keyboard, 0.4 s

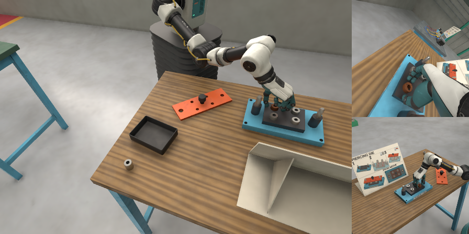R 335 579 562, 3 100 -1, 93 -3 -36, 41, tips 15 19 124, 24 75 125, 6 75 125, -10 40 66, -21 39 60. Base. Camera 637, -5 74 67, 100 7 0

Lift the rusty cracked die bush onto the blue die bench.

> x10 thumb 0 5 0 index 0 -5 0 middle -1 -5 0
